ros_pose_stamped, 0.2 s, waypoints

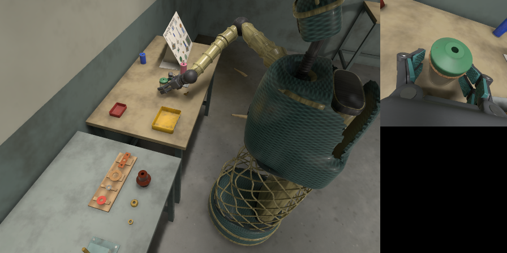R 782 -204 39, 80 2 -59, 2 -100 0, 86. Base. Camera 205 892 1014, 21 -63 -74, -93 -37 5
pose: {position: {x: 0.7824, y: -0.2039, z: 0.0390}, orientation: {x: -0.893, y: -0.012, z: -0.450, w: 0.003}}
gripper: {position: 0.0859}
base: {forward: 0.0000, left: 0.0000, turn_left: 0.000}

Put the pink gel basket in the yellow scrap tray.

pose: {position: {x: 0.7576, y: -0.2048, z: 0.0546}, orientation: {x: -0.893, y: -0.012, z: -0.450, w: 0.003}}
